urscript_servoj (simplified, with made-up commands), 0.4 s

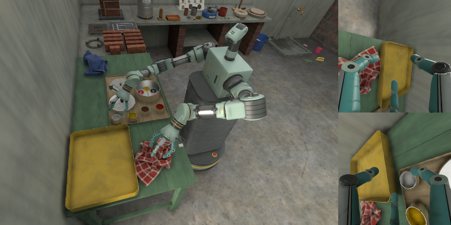R joints 67 10 -54 61 -150 68 -14, 756 -5 123, 60 39 -70, -56 -42 -72, 80, tips 0 -48 147, 42 24 146, -42 24 146. L joints -38 134 24 113 76 -62 -48, 584 421 256, 64 34 -69, 48 53 70, 80, tips 0 48 147, 42 -24 147, -42 -24 147. Torso joints 303. Base. Camera 717 820 1038, -25 -60 -76, -95 28 9
right: servoj([1.1708, 0.1717, -0.9495, 1.0678, -2.6221, 1.1855, -0.2392])
right: rq_move(111)
right: set_thumb([0.000, -0.048, 0.147])
right: set_index([0.042, 0.024, 0.146])
right: set_middle([-0.042, 0.024, 0.146])
left: servoj([-0.6612, 2.3310, 0.4123, 1.9799, 1.3180, -1.0885, -0.8333])
left: rq_move(111)
left: set_thumb([0.000, 0.048, 0.147])
left: set_index([0.042, -0.024, 0.147])
left: set_middle([-0.042, -0.024, 0.147])
set_torso([0.303])
set_base([0.000, 0.000, 0.0000])

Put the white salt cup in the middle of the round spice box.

right: servoj([1.1924, 0.1225, -1.0456, 0.9350, -2.5856, 1.0743, -0.1047])
right: rq_move(110)
right: set_index([0.042, 0.025, 0.146])
right: set_middle([-0.042, 0.025, 0.146])
left: servoj([-0.6607, 2.3317, 0.4124, 1.9810, 1.3187, -1.0892, -0.8323])
left: rq_move(110)
left: set_thumb([0.000, 0.049, 0.147])
set_base([0.000, 0.000, 0.0003])
